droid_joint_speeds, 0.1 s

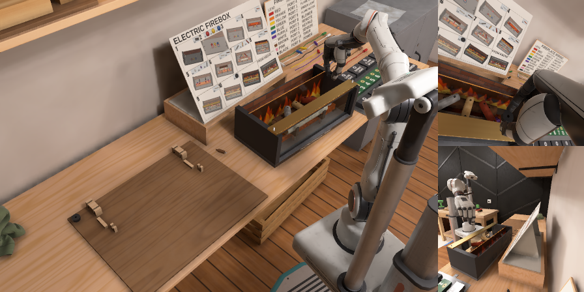R joints 38 0 94 2 64 -50, 551 -276 287, 0 2 -100, 98 -20 -1, 11, tips 21 43 177, 22 87 178, 10 64 89, -14 60 80, -31 60 72. Torso joints 411. Base. Camera -391 853 1199, 62 -40 -68, -54 -84 0

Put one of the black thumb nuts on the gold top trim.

[0.35, 0.50, -0.69, -0.01, 0.38, -0.39, 1.00, 0.000, 0.000, 0.000, 0.000, 0.000, 0.000, 0.000, 0.000, 0.000, 0.000, 0.000, 0.000, 0.000, 0.000, 0.000, 0.000, 0.000, 0.000, 0.00]
